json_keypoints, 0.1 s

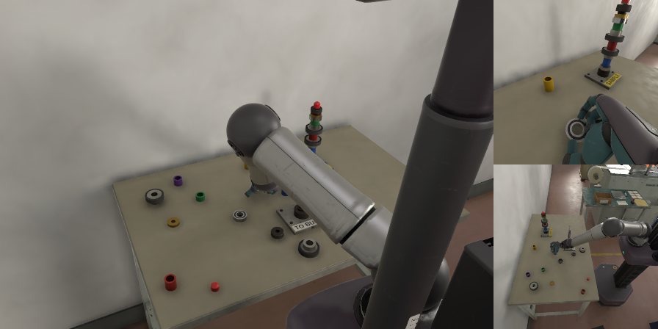R 703 1 791, 45 25 -86, 50 -87 0, 22, tips 17 21 106, 17 72 108, 6 44 66, -9 40 58, -21 40 53. Camera -259 401 1605, 77 -29 -57, -35 -94 1
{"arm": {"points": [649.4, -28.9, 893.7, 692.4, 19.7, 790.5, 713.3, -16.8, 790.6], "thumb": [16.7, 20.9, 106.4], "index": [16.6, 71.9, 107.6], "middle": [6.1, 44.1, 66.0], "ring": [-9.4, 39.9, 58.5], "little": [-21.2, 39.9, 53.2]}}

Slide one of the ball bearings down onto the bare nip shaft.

{"arm": {"points": [640.7, -38.5, 959.3, 687.4, 3.6, 856.2, 700.9, -20.3, 856.2], "thumb": [17.0, 29.2, 104.4], "index": [17.8, 63.5, 105.0], "middle": [6.1, 44.1, 64.0], "ring": [-9.5, 40.9, 57.4], "little": [-21.1, 40.6, 52.1]}}
